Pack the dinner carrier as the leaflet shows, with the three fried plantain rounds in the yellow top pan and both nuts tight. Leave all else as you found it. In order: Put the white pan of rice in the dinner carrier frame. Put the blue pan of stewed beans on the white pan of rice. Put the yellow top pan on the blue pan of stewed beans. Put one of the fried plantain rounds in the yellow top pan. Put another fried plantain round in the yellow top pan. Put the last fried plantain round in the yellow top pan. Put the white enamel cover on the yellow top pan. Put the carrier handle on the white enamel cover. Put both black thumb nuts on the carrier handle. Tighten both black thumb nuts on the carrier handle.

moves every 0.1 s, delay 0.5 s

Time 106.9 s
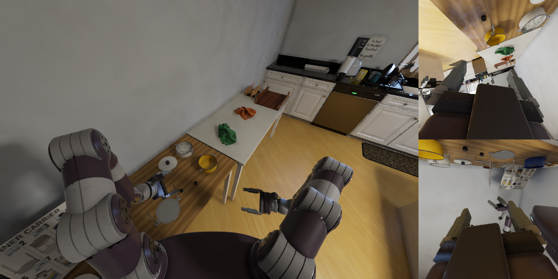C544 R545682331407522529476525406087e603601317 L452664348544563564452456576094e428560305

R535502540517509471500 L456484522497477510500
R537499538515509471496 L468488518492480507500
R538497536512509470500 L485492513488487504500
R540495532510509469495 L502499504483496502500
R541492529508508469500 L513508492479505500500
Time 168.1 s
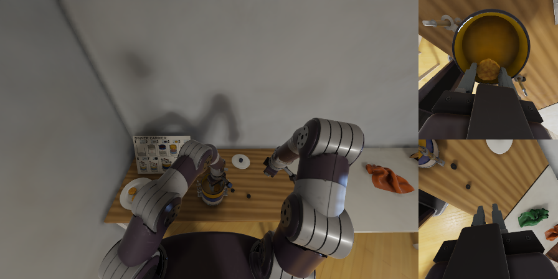C544 R581662358510595529564471571020e561551303 L511700355500600500585500553051e490586321

hold
L499499499500500500508
hold
hold
hold
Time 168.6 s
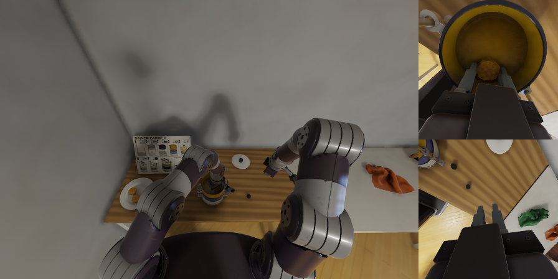C544 R581662358510595529564471571020e561551303 L511708355500600500585500553051e491593323

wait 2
L499486500
L499472500
L498462499
L495459499501502500500
L486458501503510498500
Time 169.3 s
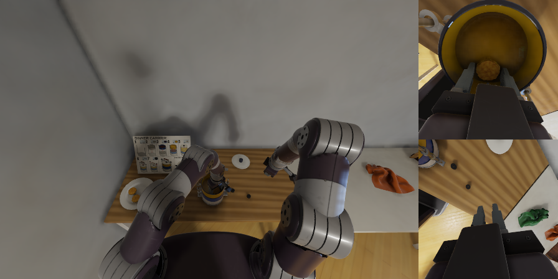C544 R581662358510595529564471571020e561551303 L511708355500600500585500553059e491593323

L476462502506519497500
L465473503510527498500
L456484504513530499500
L448492506515522500500
L442497506516509500500
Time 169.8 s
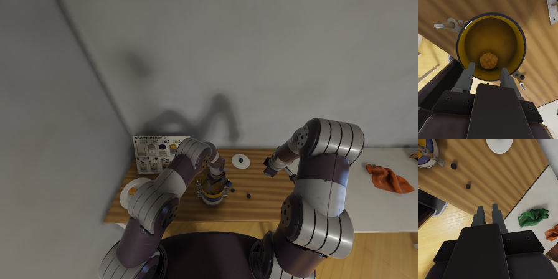C544 R580662358510595529564471571020e561551303 L509692355501600502586498550059e488581319

L439502505512498500500
L438505504507490500500
L436509505503487501500
Re500500499 L435513505501486502500e465510512
L436516504500485502500
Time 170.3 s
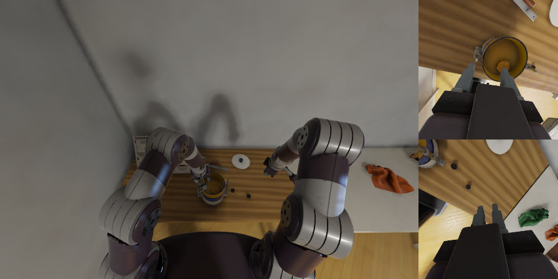C544 R581662358510595529564471571020e561551303 L488682358508597522599490510059e474566314

L436518503500485502500
L437519502500486502500
L438520501501487502500
L439520501501487502500
L439519502500487502500
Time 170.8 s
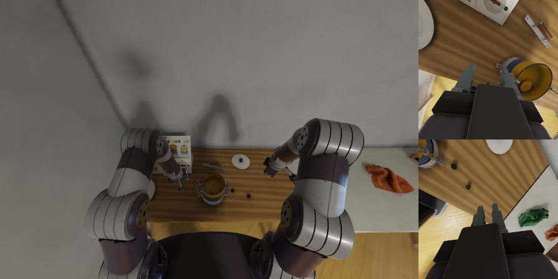C544 R581663358510595530564471571020e561551303 L456687361502595532596489527059e456567317

L440519502500488502500
L440519502500489501497
L440519501499490501497
Re500500500 L439519501499490501500e468529495
Re500501501 L438519501499491501500e469533492
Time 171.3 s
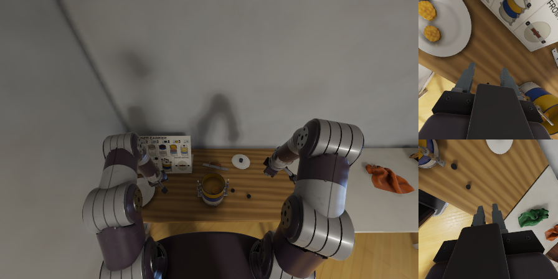C544 R581663358510595529564471571020e562551303 L424698363492595531587491549059e437577322

L439519501499494501500
L441520501499499503500
L447522500499504505500
L462522500499504505500
L479520500500502503500
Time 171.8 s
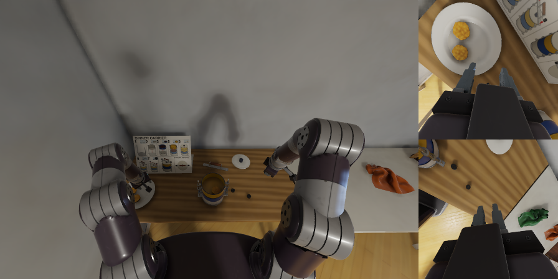C544 R581662358510595530564471571020e562551303 L393708365485595527576494565056e419589322

L491512499
hold
hold
hold
hold
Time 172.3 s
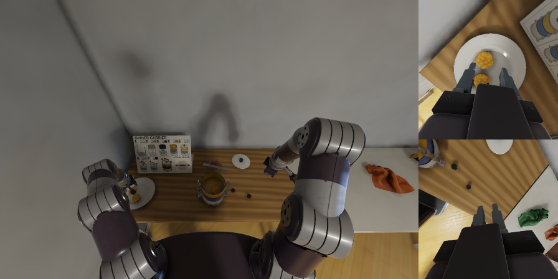C544 R581662358510595530564471571020e562550303 L368719366481595524577499564056e406607319

hold
hold
hold
L501499499
L502499499
hold
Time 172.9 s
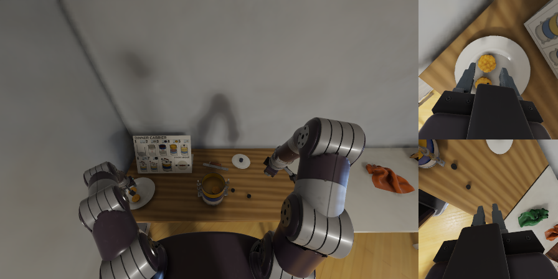C544 R581662358510595529564471571020e562550303 L366721366480595525577500564056e404611319

L502498500
hold
L501499499
L500501499
L498508501
L495515503500501500500
L495519504
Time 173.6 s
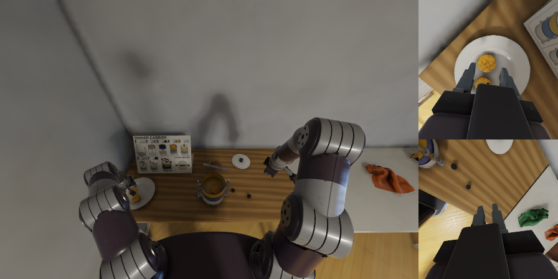C544 R581662358510595529564471571020e562550303 L367721366480595525577500564056e405611319

L495519504
L496516504501500501500
L497513502
L499507501
hold
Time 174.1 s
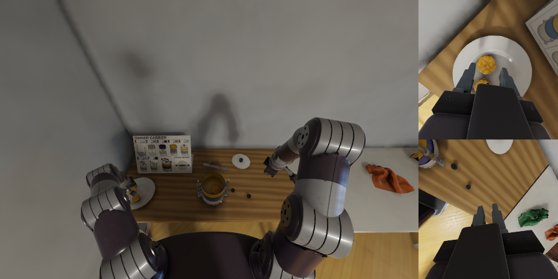C544 R581662358510595529564471571020e562550303 L366725367480595525577500563056e404616319

hold
hold
hold
L501498499500500500497
hold
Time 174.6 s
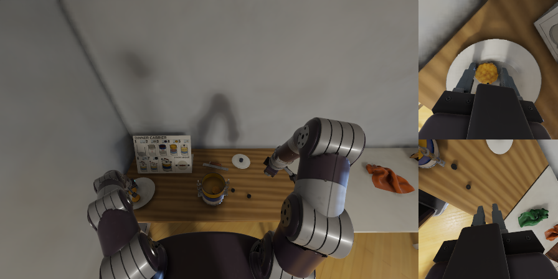C544 R581662358510595529564471571020e562550303 L364733369480595525578500563056e404626319

L501499499500500500497
hold
L500499499500500500497
hold
hold
hold
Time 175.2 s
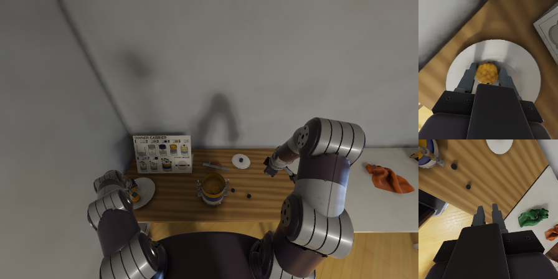C544 R581662358510595529564471571020e562550303 L364733369480595525578500563053e404626319

L501486499
L503472499500501500500
L510460499498507501500
L521455498497514502500
L536459498496523504500
L548468497495529505500
L555474498496528504500
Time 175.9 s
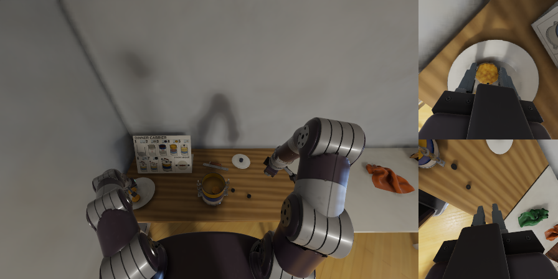C544 R581662358510595529564471571020e562550303 L364730369480595525578500563051e404624319

L558477498498523503500
L559478497499519502500
L560478497500516501500
Re500500502 L560478498500515500500e537477494
L561478498499516500500e538479491
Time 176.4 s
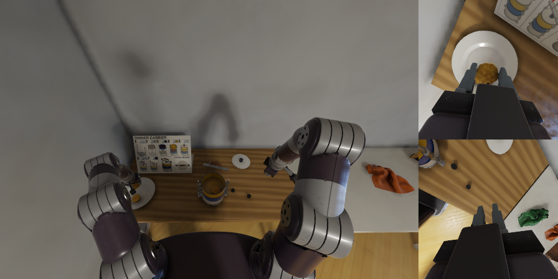C544 R581662358510595529564471571020e562550303 L380711368482595526595509531051e411600321

L562478498499517500500e537479491
L562478498499518500500e536480492
L562478498499518500500
L562478498500518500500
Re500500500 L562478498500518500500e534481493
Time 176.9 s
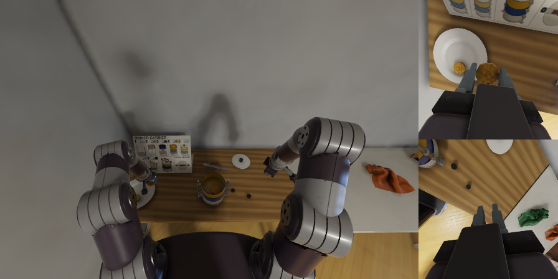C544 R581662358510595529564471571020e562550303 L411699367488594531599513499051e428584321

Re500500499 L562478498499519500500e533480496
Re500501499 L563478497498519500500e533482496
L563479496496520501500
L559482496492524503500
L553487495490529505500
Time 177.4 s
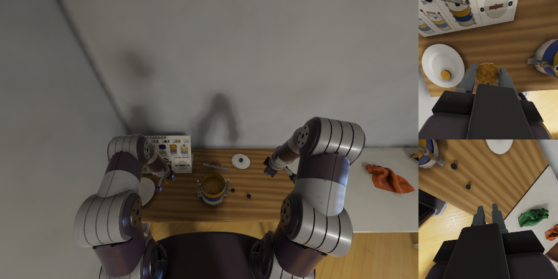C544 R581662358510595529564471571020e562550303 L442688366497594533594514468051e446573316

L545492494489532506500
L537494494490534506500
L534497495490535505500
L534500495491533504500
L533509495492529503500
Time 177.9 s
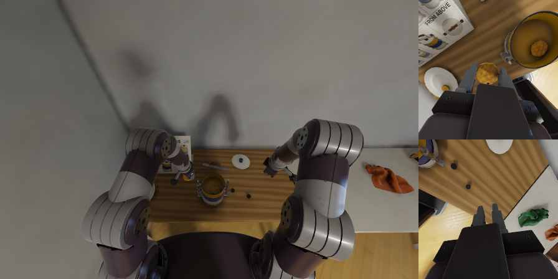C544 R581663358510595529564471571020e561551303 L473679364504597524573514433051e462565314

L530518496494523502500
L520524497497513501500
L509524498499505500500
L501515498
hold
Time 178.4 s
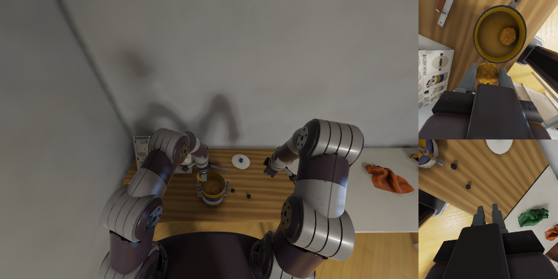C544 R581663358510595529564471571020e561551303 L493678362501600505520504402051e474568316

L499499499
hold
hold
hold
hold
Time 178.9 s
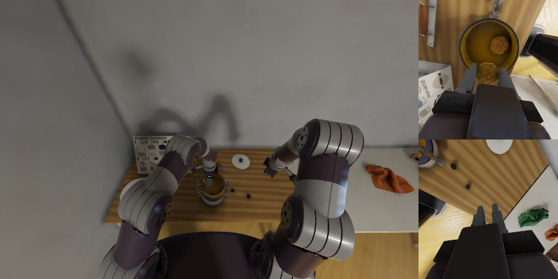C544 R581663358510595529564471571020e561551303 L500688361500600499503499400051e481578320

hold
hold
L498499498
L497499498
hold
hold
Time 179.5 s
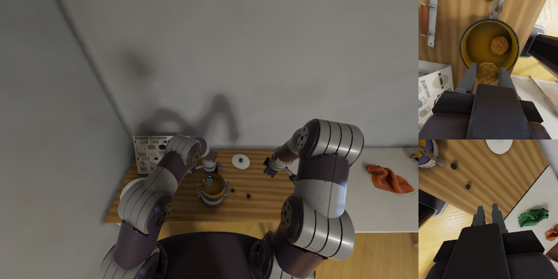C544 R581663358510595529564471571020e561551303 L501688361500600500503500400051e481578320

hold
L499511500
L499523500
L498530500
L499531500
L499528499
L499521498
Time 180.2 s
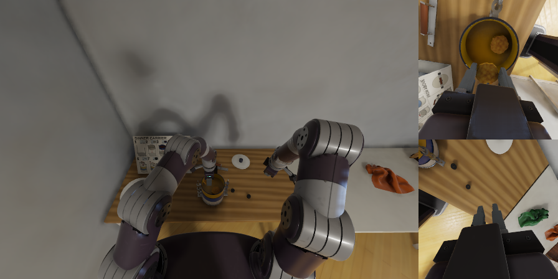C544 R581663358510595529564471571020e561551303 L500688361500600500503500400051e481578320

L499515498
L499511498
L499506499
hold
hold
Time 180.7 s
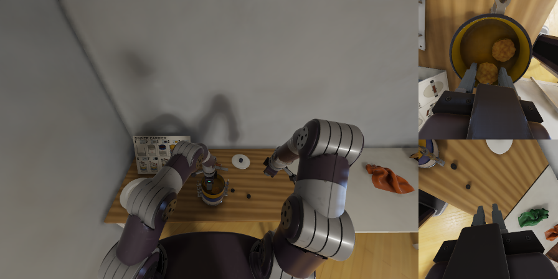C544 R581663358510595529564471571020e561551303 L500703361500600499503499400051e483590324

hold
L499499499501500500508
hold
hold
hold
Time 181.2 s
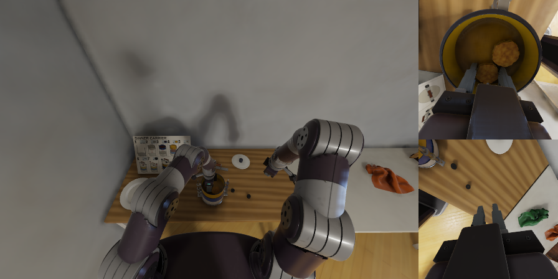C544 R581663358510595529564471571020e561551303 L500708361500600499503500400051e483594326

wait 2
L499487499
L499473499
L498462499500499500500
L495458499500496499500
L486459500503487498500
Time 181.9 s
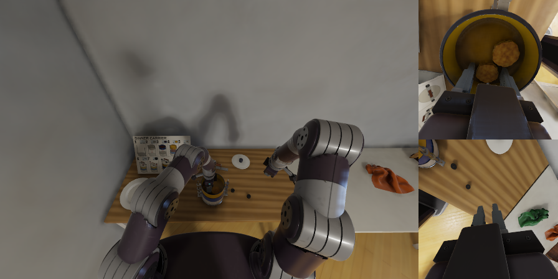C544 R581663358510595529564471571020e561551303 L500708361500600500503500400059e483594325

L476464500506476497500
L470474500507468495500
L467484500508465494500
L463490500509465494500
L458494499510466493500
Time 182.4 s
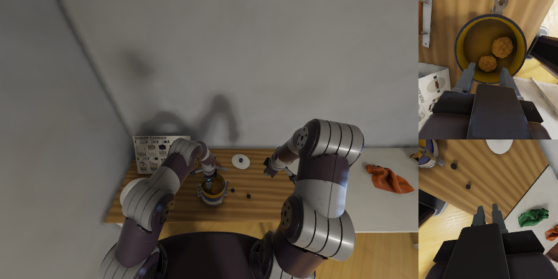C544 R581663358510595529564471571020e561551303 L499694361501600501506501400059e481582322

L450501499511471494500
L443508498510476497500
L441514497506479498500
L440519495503481499500
L438522495501481499500
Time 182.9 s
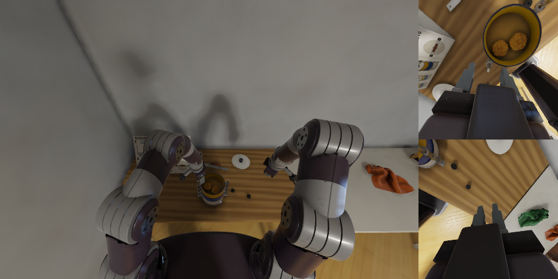C544 R581663358510595529564471571020e561551303 L484682362506598517558511419059e469568315

L438522495500479499500
L439521494500476499500
L440521493501474498500
L440522493501473497500
L441522493501472497500
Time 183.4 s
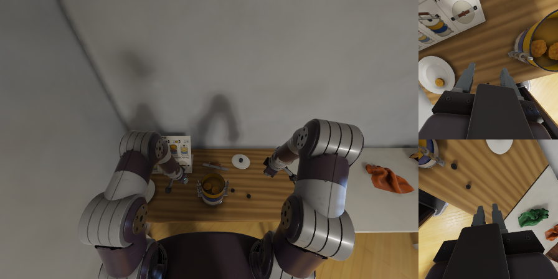C544 R581663359510595529564471571020e561551303 L456687361501595532588514455059e454569316

L442522493501472497500
L442522492500474497500
L442522492500478498500
L442522492500482499500
L444523492501484500500
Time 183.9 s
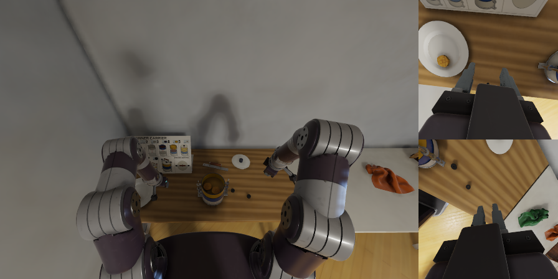C544 R581663358510595530564471571020e562551303 L424699359492595531600509498059e435579319

L448523492501486501500
L462523494501491501500
L477520496501495502500
L489512497
hold
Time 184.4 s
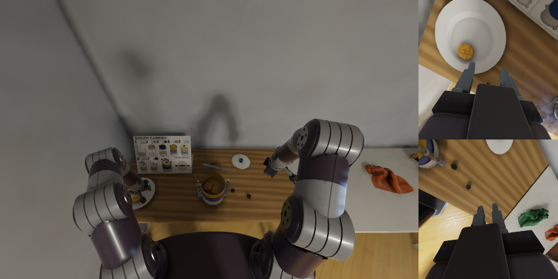C544 R581663358510595530564471571020e562551303 L394712355485595526591504541059e416592319

hold
hold
L500499498500500500500
hold
hold
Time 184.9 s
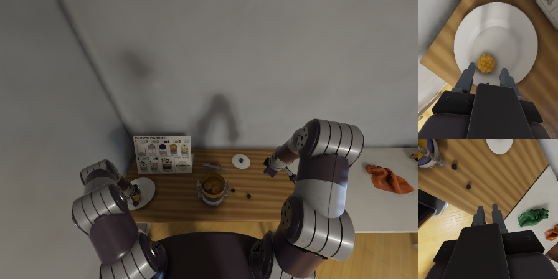C544 R581663358510595529564471571020e562551303 L378723353480595525584504554059e408605316

hold
hold
L501499499
L502499500
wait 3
L499508500
L497516502
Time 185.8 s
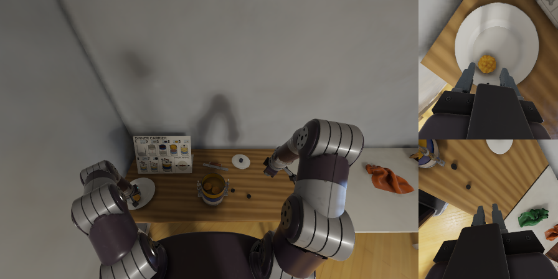C544 R581663358510595529564471571020e562551303 L377723353480595525584504554059e407605316

Re500500500 L496520503500501500500e503526495
Re499500500 L496519504e505526493
L498515503
L498512502
L499507501
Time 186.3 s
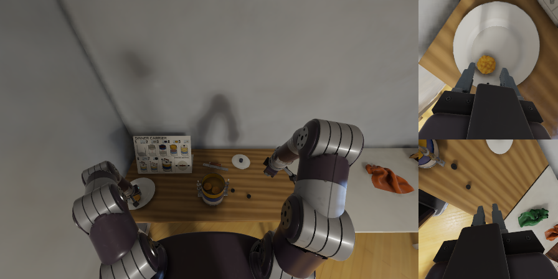C544 R581663358510595529564471571020e562551303 L377725353480595525584504554059e407606317

L500502499
hold
hold
hold
L500499499501500500497
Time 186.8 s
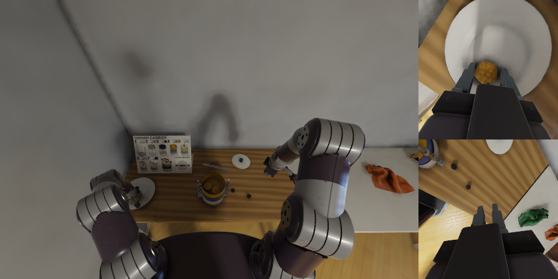C544 R581662358510595530564471571020e562551303 L376734355480595525585504553059e408618315

hold
L501499499500500500497
L501498499
L501498499500500500497
L500499499
hold
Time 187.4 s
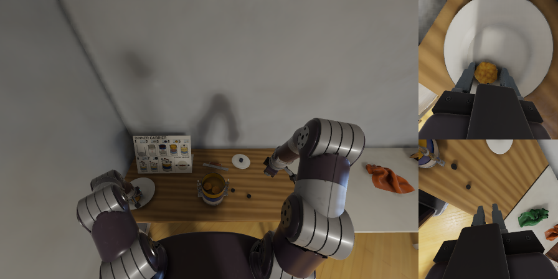C544 R581662358510595529564471571020e562551303 L375734356480595525585504553056e408619315

hold
hold
hold
L501485499
Re500500500 L502471500e497469506
Re500500499 L510460501500502500500e498455511
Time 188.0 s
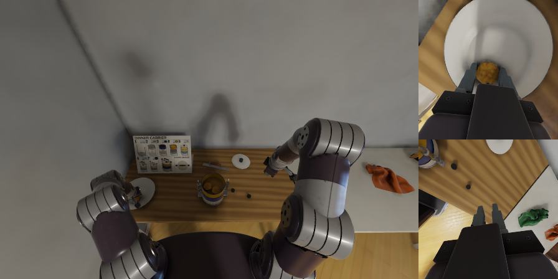C544 R581662358510595529564471571020e562551303 L375734356480595525584504553051e408618315

Re500501499 L522455501500504500500e507451509
Re500501499 L536459503500507500500e519455506
L549467504500510499500
L557473505500512499500
L559475506500513499500
L559476507500514499500
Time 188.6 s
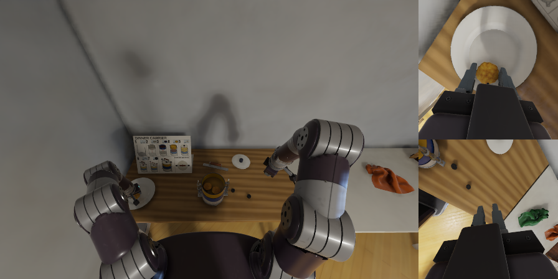C544 R581662358510595529564471571020e562551303 L379722356480595526585504552051e408607317

L560476506500514499500
L560477506500514499500
L560477506500515499500
L560476506500516499500
L560476505500516498500
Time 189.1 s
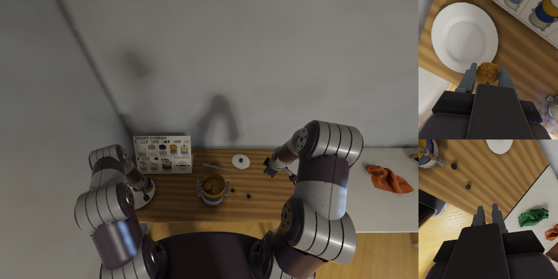C544 R581663358510595529564471571020e562552302 L405706359485594529594504534051e422588320

L561476505500516498500
L561477505500515499500
L561478505500515500500
L562479505500515500500
L564482504500516499500
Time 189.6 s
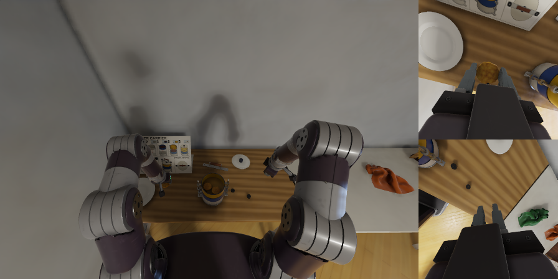C544 R581663358510595529564471571020e561552302 L436694362494594532600503508051e441576319

L566487504500516499500
L566496504499514499500
L566503505500513498500
L562511504500511498500
L556517503500509498500
